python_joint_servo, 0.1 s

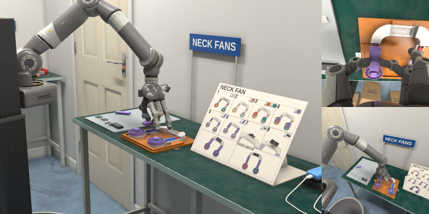R joints 27 44 -40 101 21 57 6, 367 -466 868, 0 0 -100, -26 -97 0, 22, tips 0 -25 158, 30 96 175, 0 20 161, -30 95 176. Torso joints 740. Camera -985 -1645 1378, 75 62 -24, 64 -77 1
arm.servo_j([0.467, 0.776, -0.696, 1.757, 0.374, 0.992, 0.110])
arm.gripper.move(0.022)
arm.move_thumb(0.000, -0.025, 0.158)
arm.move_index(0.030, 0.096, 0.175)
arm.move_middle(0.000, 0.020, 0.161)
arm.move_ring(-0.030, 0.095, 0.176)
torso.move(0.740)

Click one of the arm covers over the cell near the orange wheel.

arm.servo_j([0.476, 0.770, -0.686, 1.769, 0.394, 0.970, 0.100])
arm.gripper.move(0.007)
arm.move_thumb(0.000, -0.016, 0.154)
arm.move_index(0.030, 0.095, 0.175)
arm.move_middle(0.000, 0.005, 0.153)
